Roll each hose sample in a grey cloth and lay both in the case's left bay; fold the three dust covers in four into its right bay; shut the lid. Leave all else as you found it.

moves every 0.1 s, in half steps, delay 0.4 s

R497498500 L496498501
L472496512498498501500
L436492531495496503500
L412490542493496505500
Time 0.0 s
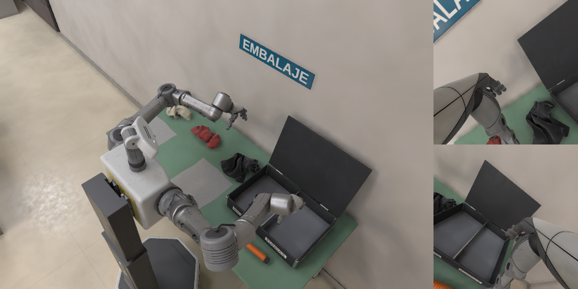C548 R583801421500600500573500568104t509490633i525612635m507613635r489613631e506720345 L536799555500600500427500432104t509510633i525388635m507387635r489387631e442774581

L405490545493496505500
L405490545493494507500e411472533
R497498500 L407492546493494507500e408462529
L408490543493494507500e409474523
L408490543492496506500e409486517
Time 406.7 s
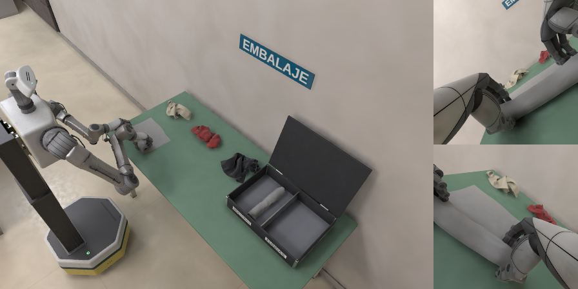C548 R389894596493600494578509562056t513515634i525587635m507587635r489587632e389855497 L358893633545581537437558449032t514476635i526428637m507428637r488438632e241856640

Lt503472492
Lt503472492
Lt503472492
Rt500502500i500498500m500498500r500497500 Lt503472492
R502498499497500502500t501505500i500495500m500495500r500495500 Lt503472492
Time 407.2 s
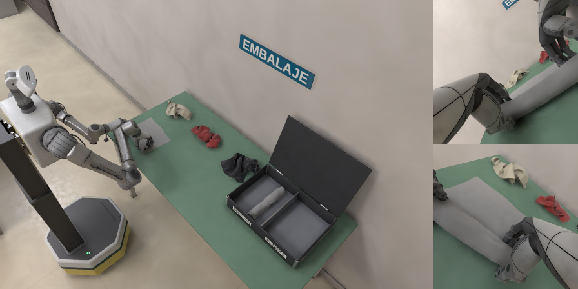C548 R389894597482597486576523561056t513515634i525587635m507587635r489587632e390853501 L358893633545581537437558449032t514476635i526428637m507428637r488438632e241856640

R502498499495500506500r500495500 Lt503472492
R500498500495500506500t501504500i500495500m500495500r500496500 Lt503472492
R499498498495500506500t501505500i500494500m500494500r500495500 Lt503472492
R502498499493500507500t501508500i500492500m500492500r500493500 Lt503472492
R503498500493500510500t502510500i500490500m500490500r500490500 Lt503472492
R501500502491500511500t502510500i500490500m500489500 Lt503472492
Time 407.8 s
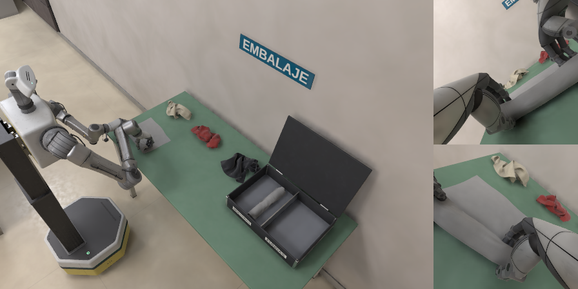C548 R389894596479596483575527560047t513519634i525582635m507582635r489582632e391853502 L358893633545581537437558449032t514476635i526428637m507428637r488438632e241856640

R500500500491500509500t501509500i500494500m500494500r500494500 Lt503472492
Rt500503499m500498499r500495500 Lt503472492m499511496
Rt502514497i499491498m500494498r500493500 Lt503472492
Rt502522494i499486496m499491497 Lt503472492
R499498498t503528493i498483495m499490497 Lt503472492
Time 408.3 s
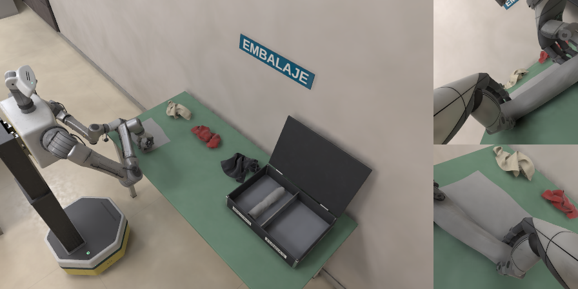C548 R390895597471593476572538558034t514524635i525573636m507573637r489571632e392851506 L358893633545581537437558449032t514476635i526429636m507428637r488438632e241856640

Rt503528492i498484495 Lt503472492
Rt503528492 Lt503472492
Rt503528492 Lt503472492
Rt503527493 Lt503472492
Rt503527493 Lt503472492
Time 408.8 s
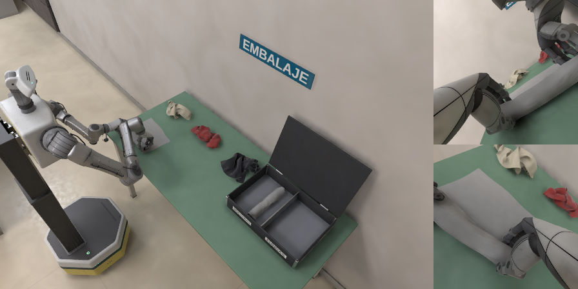C548 R390894597470592475572539558033t514524635i525572636m506573636r489564632e392851506 L358893633545581537437558449032t514476635i526429636m507428637r488438632e241856640

Rt503527493 Lt503474493i497515495m499509496r500499500
Rt503527492 L499498498498498501500t501485497i498506498m500502498r500491500
Rt503528493 L498496501t500498499i499494499m500494499r500486500
Rt503528493 L498494501497500502500t499504499i500490499m500491499r500482500
R497498495507500495500t503527493 L497494500496500505500t501496499i500499499m500500499r500495500
R493496493516500484500t503528492 L498496497495500506500t500499500i500499500m499500500r500497500
R487494489522500475500t503528492 L497498495493500507500t500501500i500498500m500498500r500497499
R485494489524498471500t503528492 L497498495493500510500t499507500i500492500m500492500r500492500
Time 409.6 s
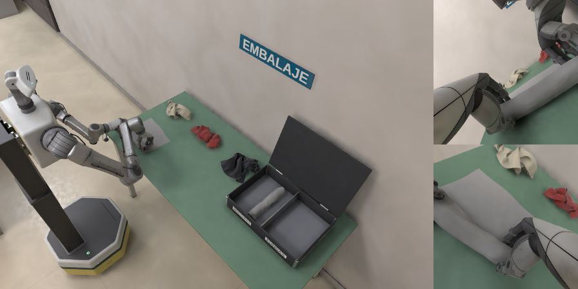C548 R390894597470592475572539558033t514524635i525572636m506573636r489564632e392851506 L358893633544582536436557448036t514476634i525424636m507423635r488425632e241856640

R486496490525498470500t503528492e487514458 L495500496493500510500t498510500i500491500m500491500r500491500
R487498489525500470500t503527493m500490497e486514459 L495500496493500510500t499508499
R487498489525500470500t503527493 L495500496493500510500t499504500
R486498490525500470500t503527493 L497500495493500510500t500501500
R486498490525500470500t503527493 L497500495493500510500t500498500
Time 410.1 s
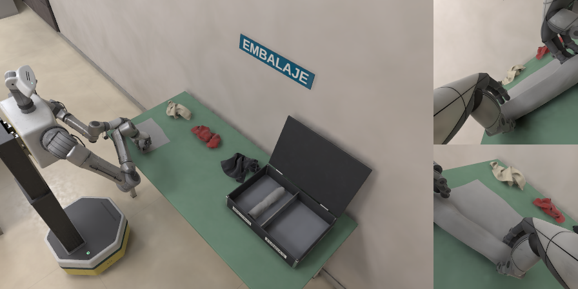C548 R388894595492599494577510563031t514525635i525572636m506573636r489564632e389855496 L357893632537588530432548445049t513482634i525417635m507417635r488416632e242855641

R487498489525500470500t503527493 L495500496491500509500
R489500491525500470500t503527493e477510467 L495500496493500507500
R489500491524500471500t503526492r500499500e480508472 L498500497494500509500
R489502491524500471500t503526492e479510473 L498500497493498510500
R489504491525500470500t503526492e479510478 L495500496493500510500
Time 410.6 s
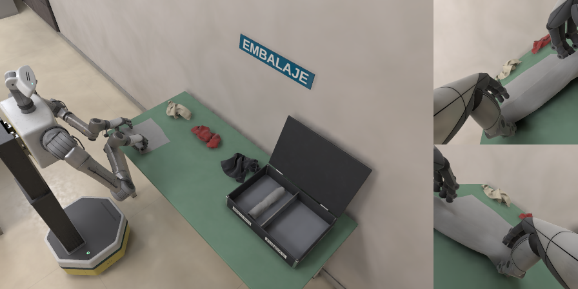C548 R386893594520596517575474561031t514525635i525571636m506573636r489564632e382860485 L356894631529593523428537441054t513485634i525414635m506414635r488414632e243854643

R490504493522500475500t503526493 L495500496493500507500
R494500495511500487500t503526493
Rt503526493 L499498498
Rt503526493
Rt503526493
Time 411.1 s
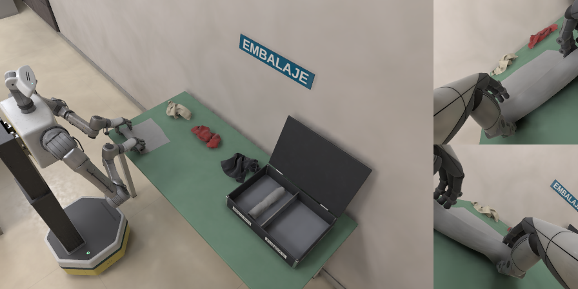C548 R385893592544582536564443551031t514526635i525571636m506573637r489563632e376862479 L355894630521596517426527439054t513484634i525414635m506414635r488414632e245853644

Rt503526493 Lr500501500
Rt503526493i499485496 L499498498503500498500t501496500i500504500m500504500r500504500
Rt503526493 L498498497508502494500t501495500i500505500m500505500r500505500
Rt503526493 L498498497509502491500i500505500m500505500r500505500
Rt503526492 L496498498507500490500t500496500i500502500m500501500r500505500e492502499
R497500500t503526492 L496498498507500490500t501488498i499506499m500502499r500505500
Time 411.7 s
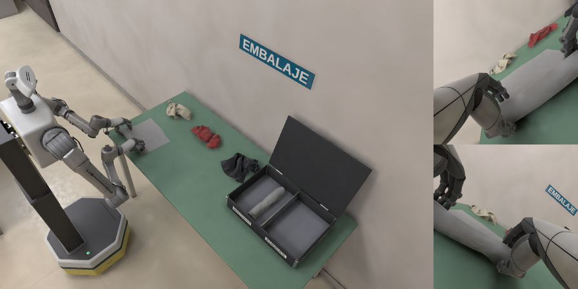C548 R385893592545581537563441551031t514526635i525571636m506573637r489563632e376862478 L355894630521596517426527439053t513483634i525415635m506415635r488415632e245853644

Rt503526492 L498498497509500489500t501480496i499510498m500505499
Rt503526493i498484495 L498500497509500489500t502479496i499512498m500506499r500503500
Rt503526493 L498500497509500489500t501483496i499510498m500506499r500503500
Rt503526493 L498500497507502493500t501484496i499511498m500506499r500504500
Rt503526493m500489496 Lt501484496i499512498
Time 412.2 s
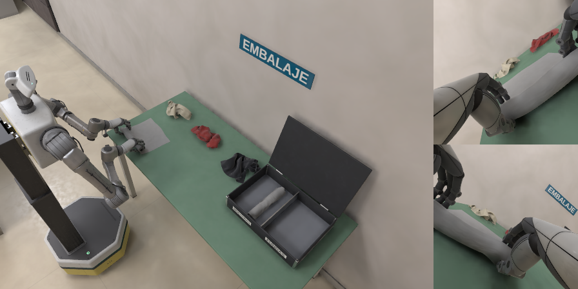C548 R384893592545581537564441550031t514526635i526572636m506573637r489563632e376863479 L355894630530592525428539442035t515473633i524423635m506420634r488422632e242855642

Rt503526492 L499502498t501484496m500506499r500503500
Rt503526492 Lt501484496
Rt503527492 Lt501483496i499513498m500507499
Rt503526492 Lt501483495i499513497r500501500
Rt503526492 Lt501483495i499514497m500508498
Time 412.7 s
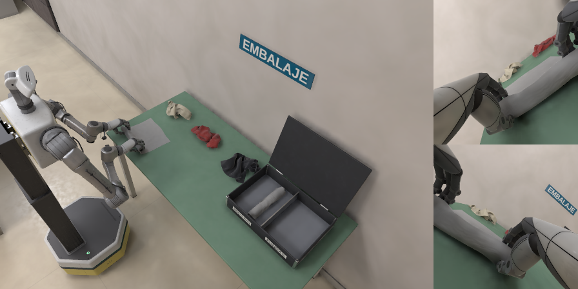C548 R384893592545581537564441550031t514525635i526571636m506573637r489563632e376863479 L354893630535589529430546445032t515471633i524423635m506422635r488427632e240856641

Rt503526492 Lt501486496i499512497m500507498r500502500
Rt503526493 Lt500491498i500509498m500505499
R501496502492498506500t503527493 L502504503493498507500t500497500i500506499m500504499
R505494504483498517500t503527493 L505504507484498519500t500496499
R507494507477498523500t503527493 L507504507477498526500t500494499i499507499e533482523
R507496507477498526500t503527492 L507502507476500529500t500492499m500505499
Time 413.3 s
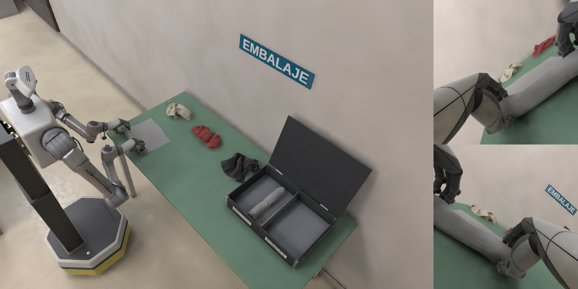C548 R384893592545581537564441550031t514525635i526571636m506573637r489563632e376863479 L354893630535589529430546445032t515471633i525423636m506423635r488430632e240856641

R506496505477498526500t503527492e524488527 L507500507476500529500t501490498i499508498
R506494505475500527500t503527492e528486532 L506498505476500529500t501488498i499509498
R506494505476500529500t503527492e527486535 L506498505478500531500t501487497m500506499
R507494507478498528500t503527492e525486536 L507498507479500529500t501486497i499510498
R507496507477498526500t503527492e524484537 L506500505478500528500t501484497
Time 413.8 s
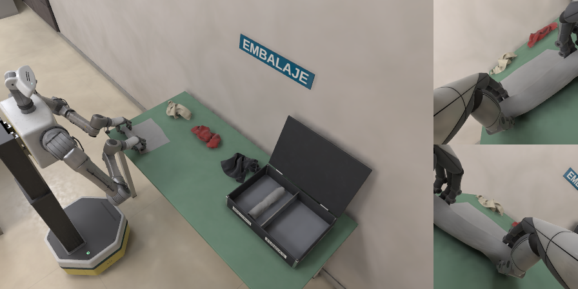C548 R386893594526594521573466560030t514525635i526571636m507573636r489563632e380861484 L356894631515598511424519438034t515473634i525423636m507423635r488430632e248851646

R506496505477500526500t503527492e523484540 L506500505476500529500t501483496i499511498m499506498
R506496505477500526500t503527492 L506500505476500529500t501482495m499507498
R507496507478498528500t503527492 L507502507476500529500t502481495i499512497
R507498507478498528500t503527492 L507500507478500528500t502479494i499513497m500507498
R507498507477500526500t503526492 L506500505478500528500t502478494
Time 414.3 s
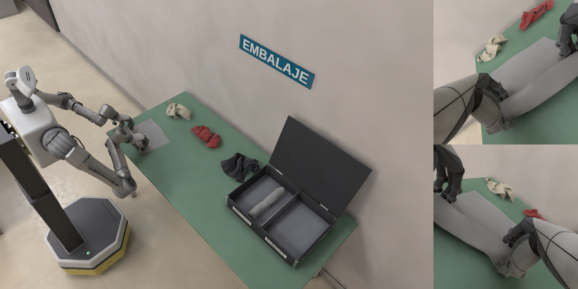C548 R387893594501600500578500563030t514525635i526571636m507573636r489563632e386857493 L357893632488599490423485437034t515474634i525424635m507423635r488430632e260844652

R507498507477500526500t503526492 L506500505478500528500t502478494
R506498505478500528500t503526492 L506500505478500528500t502478494
R508498504478500528500t503526493 L506500505478500528500t502479494
R508500504478498528500t503526493 L509498506480500527500t502479494
R505500504484498519500t503526493 L505498504485500518500t502478494
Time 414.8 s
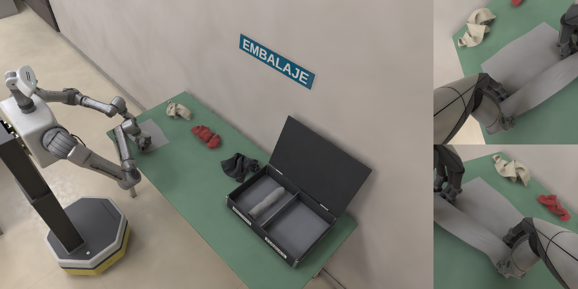C548 R388893596475594478573533559030t514526635i526571636m507573637r489563632e390853504 L358893633463588469432452444034t515474634i525424635m507423635r488430632e272839654

Rt503526492 L500500500493500507500t502478494m500507498
Rt503526492 L497500500t502478494
Rt503526492 Lt502478494i499513497m500507498
Rt503526493 Lt502478494
R500498500501500502500t503526493 Lt502478494
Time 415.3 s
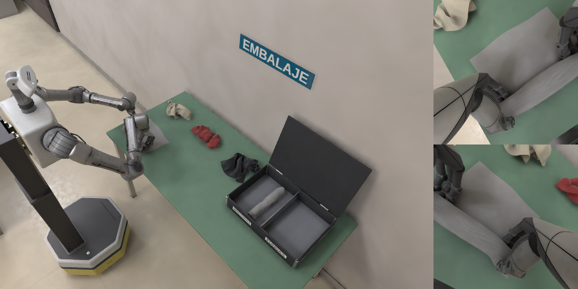C548 R389893596457583463564556552030t514526635i526571636m507573637r489563632e392850513 L360893634447573456443432454034t515474634i525424635m506424635r488430632e282835653

R499498498503500500500t502520495i498490497m500493497r500504500 Lt502478494
R499496498505500497500t500506498i499501499m500501498r500511500e505496494 Lt502478494
R498494497505500497500t499496500i499509500m500508499r500513500 Lt502478494
R498494497505500497500t500503500i500500499m500499499r500507500 Lt502478494
R498498497510502490500t500499501i500501500m500500499r500505500 Lt502478494
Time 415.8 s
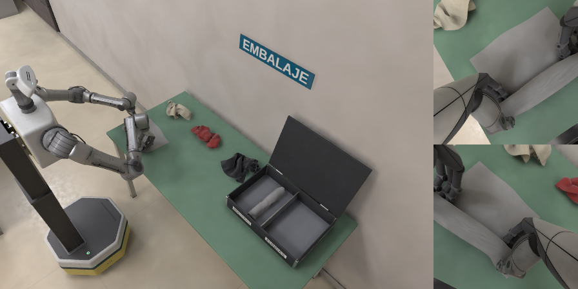C548 R389893596457583464564556552030t514526634i526571636m507573637r489563632e392850513 L360893634447573456443432454034t515474634i525424635m507424635r488430632e282835653

R495496496516502481500t500497500i500503500m500502500r500506500 Lt502478494
R494498495518500477500t499492500i500508500m500508500r500509500 Lt502478494
R494500495518500477500t498490499i500510500m500510500r500510500 Lt502478494
R495500496518500477500 Lt502478494
R495502496518500477500t499496500m500503500 Lt502478494
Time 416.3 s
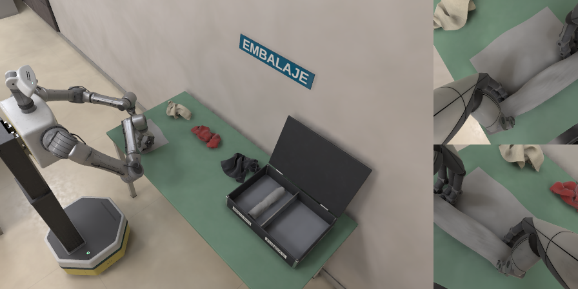C548 R389892596464589472570545556035t514525635i525576636m507576635r489577632e392851508 L360893634447573456443432454033t515474634i525424635m507424635r488430632e282835653

R494502495518500477500t500499500 Lt502478494
R492502496518500477500 Lt502478494
R494502495518500477500 Lt502478494
R494502495518500477500 Lt502478494
R494504495518500477500e489508474 Lt502478494
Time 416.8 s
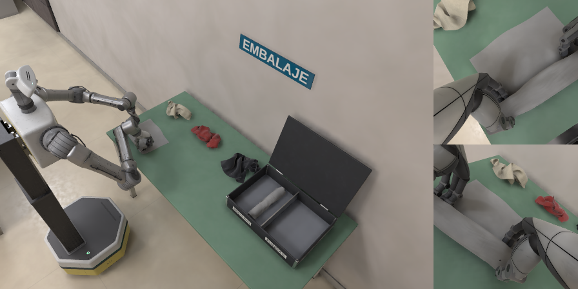C548 R389893596485598489576518562054t513515634i525586636m507586635r489586632e389855499 L359893634447573456443432454033t515474634i525424635m507424635r488430632e282835653

R495504496518500477500 Lt502478494
R495504496518500477500 Lt502478494
R495504496517500478500 Lt502478494
R495502496511500487500 Lt502478494
Lt502478494
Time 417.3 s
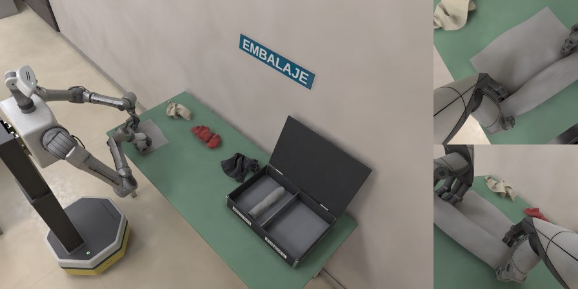C548 R389893596507600506577490563054t513516634i525586636m507586635r489587632e385858491 L360893634447573457443432454033t515474634i525424635m507424635r488430632e282835653

R499500498502500499500 Lt502478494
Lt502478494
Lt502478494
Rt500502500i500498500m500499500r500498500 Lt502478494
R496498498502502496500t501505500i500495500m500495500r500495500 Lt502478494
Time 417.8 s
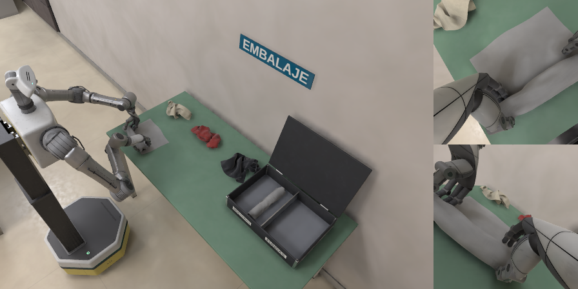C548 R388894596517597515576477561054t513516634i525586636m507586635r489587632e382860487 L360893634447573457443432454033t515474634i525424635m507424635r488430632e282835653

R495498496506502491500i500495500r500495500 Lt502478494
R492500496507502490500t501505500i500496500m500495500r500496500 Lt502478494
R494500495507502490500t500505500i500497500m500499500r500494500 Lt502478494
R495500496507502490500t500499500m500499500r500498500 Lt502478494
R496500498509502489500t500502500i500496500m500496500r500496500 Lt502478494
R496500498509500489500t501505500i500493500m500493500r500495500e498500494 Lt502478494
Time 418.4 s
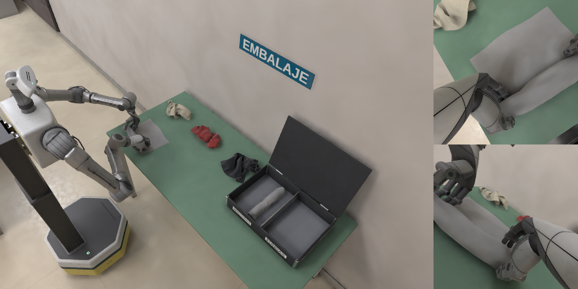C548 R388894595522596517575472560046t513519634i525581636m507581635r489582632e380861486 L359893634448573457443432454033t515474634i525424635m507424635r488430632e282835653

R495500496507500490500t501509500i500490500m500490500r500494500 Lt502478494
R496500498505500494500t502511500i500494500m500495500r500494500 Lt502478494
R497500500i500493500m500495500r500494500 Lt502478494
Rt500503499i499496499m500498499r500494500 Lt502478494
Rt501512497i499490497m500494498r500493500 Lt502478494
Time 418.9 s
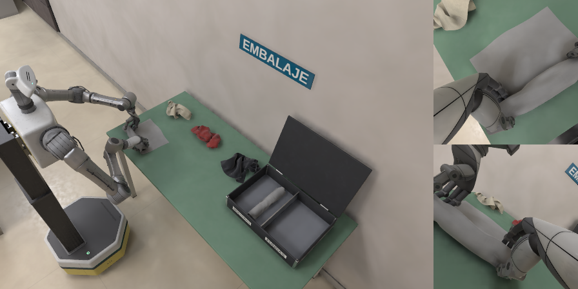C548 R388894595532592524573460556035t514524634i525575636m507575635r489575632e378862483 L359893634448573457443432454033t515474634i525424635m507424635r488430632e282835653

Rt502522494i498485496m499491497r500494499 Lt502478494
Rt503527493i498483495m499490497 Lt502478494
Rt503527493 Lt501482495r500501500
Rt503527493 Lt500491498i499507499m500503500r500502500
Rt503527493 Lt500497499i499503499m500501500
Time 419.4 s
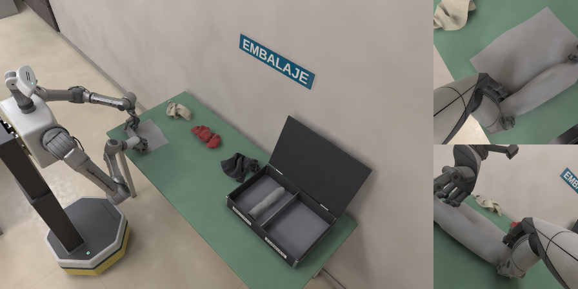C548 R387894595533591526572458555033t514524635i525572636m507573636r489566632e377862483 L359893634448573457443432454033t515474634i525424635m507424635r488430632e282835653

Rt503527493 Lt500498500i500502500
Rt503526493 L496500498503502498500t499501500i500499500m500498500r500497500
Rt503526493 L495498496505502494500t498508501i500493501m500493501r500490500
Rt503527493 L495496496507502493500t498512501i500489501m500490501r500488500
Rt503527493 L495496496507502493500t498512501m500491501r500488500
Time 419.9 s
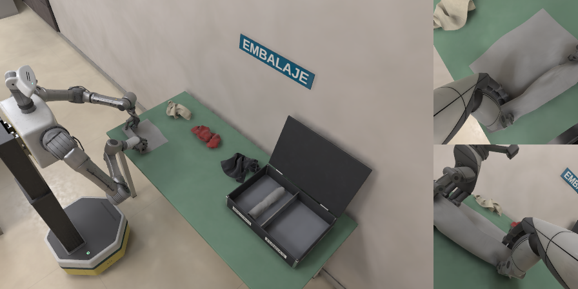C548 R387894595533591526572458556032t514524635i525571636m506573636r489564631e377862483 L360893634447573456443432454023t516468633i525429635m507428634r489432632e282835653

R500498500495500506500t503526493 L498494497505502494500t499507500i500494500m500495500
R504498502489500513500t503526493 L498496497504502492500t500499500i500501500m500501500r500500499
R505496504488500514500t503526493 L498496497506502491500t500501500i500499500m500499500r500499500
R504496502487500516500t503526493 L496496498509500491500t499504500i500496500m500496500r500496500e487498506
R505496504487500516500t503526493 L497496500509500489500r500494500
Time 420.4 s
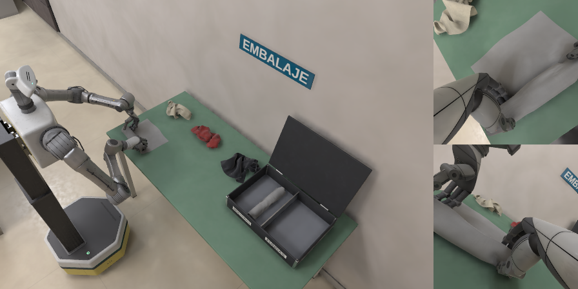C548 R387894595532591525572459556032t514524635i525571636m506573636r489563631e378862484 L359892634451578461439437452045t514480634i525419636m507418635r488419632e279836653

R505496504487500516500t503526493 L499496498510500486500m500496500
R502496503487500516500t503526493 L498498497511500485500t500502500
R504496502487500516500t503526493e521488522 L499498498511500485500i500499500
R505496504489500515500t503526493 L497500500511500487500
R505496504488500514500t503526493 L499500498511500487500
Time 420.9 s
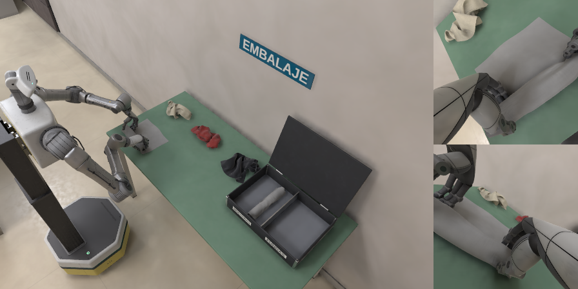C548 R389894595518597514577477560032t514524635i525571636m506573636r489563631e381861488 L359892634458585467433447448053t513484634i525415636m507414635r488414631e275837655

R505496504486500515500t503526493 L498500497510500486500
R505496504487500516500t503526493 L496500498511500485500
R504496502489500515500t503526493 L497500500511500485500
R504496502489500515500t503526493 L498500497510500486500
R505496504487500516500t503526493 L498500497511500487500
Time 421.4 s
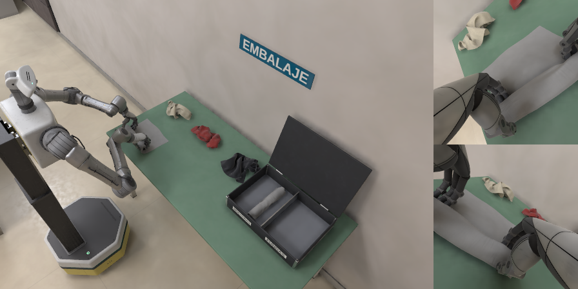C548 R389894596503600502579496561032t514524635i525571636m506573636r489563631e385858494 L360892634470593477427462443055t513485634i525413636m507413635r488413631e269839654

R505496504487500516500t503526493 L497500500512500486500
R505496504487500516500t503526493 L497500500511500485500
R504496502487500516500t503526493 L498500497510500486500
R504498502489500515500t503526493e516484526 L498502497510500486500
R505496504489500515500t503526493 L498502497511500485500
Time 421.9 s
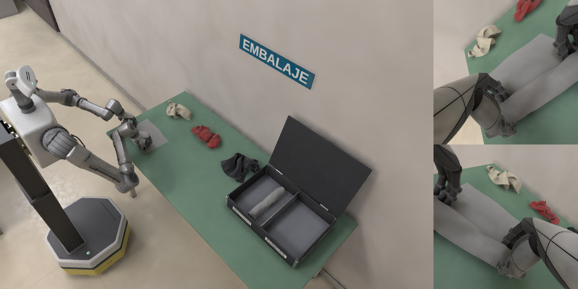C548 R390893597488599490578516561032t514524635i525571636m506573636r489563631e388856500 L360893634483598487423478440055t513485634i525413636m507413635r488413631e263842653

R505498504487500516500t503526493 L499500498512500486500
R505498504487500516500t503526493 L497500500511500485500e485506496
R504498502489500515500t503526493 L497502500511500485500
R504498502489500515500t503526493 L496502498510500486500
R504498502489500515500t503526493 L498502497511500487500
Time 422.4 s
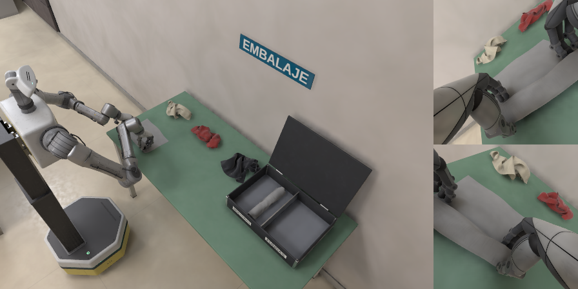C548 R391893597473594478574535558032t514524635i525571636m506573636r489563631e391852507 L360893634496600498421496439055t513485634i525413636m507413635r488413631e258846651

R504500502487500516500t503526493 L498502497511500485500
R505500504487500516500t503526493 L498502497511500485500
R502500503489500515500t503526493 L499500498511502487500
R501498502t503526493 L499500498507500493500
Rt503526493 L499500498502500496500
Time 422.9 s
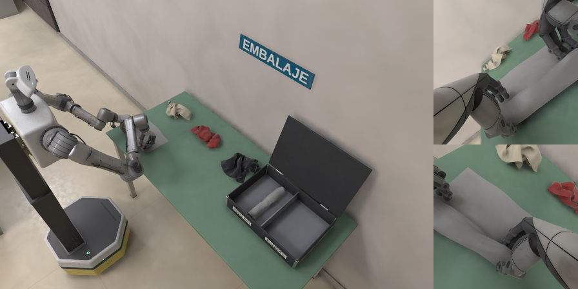C548 R392893598459585468567552552032t514524635i525571636m506573636r489563631e392850514 L361894635510599508422513439056t513485634i525413636m507413635r488413631e252849648

Rt503526493
Rt503526493
Rt503526493 Lt500498500i500502500m500502500r500502500
Rt503526493 L496498498502498496500t501495500i500505500m500505500r500505500
Rt503526493 L495498496506498491500i500505500m500505500
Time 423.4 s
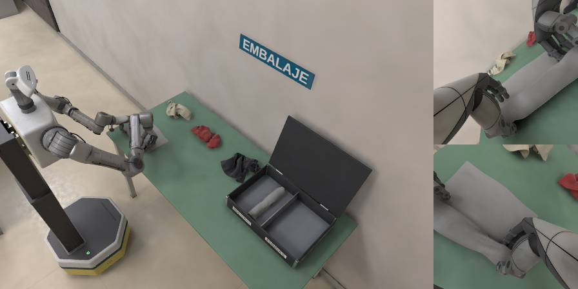C548 R392893599452579462563561548032t514524635i525571636m506573636r489563631e393848517 L361894635518597514423523441056t513485634i525413636m507413635r488413631e250851646

Rt503526493 L495498496509498489500t501495500i500505500m500505500r500505500
Rt503526493 L495498496509498489500t501495500i500505500m500505500r500505500
Rt503526493 L497500495509498489500t501492500i500507500m500507500r500507500
Rt503526493 L497500495509498489500t502490500i500509500m500509500r500509500
Rt503526493 L498500497507500490500t502489500m500511500r500511500e494504495
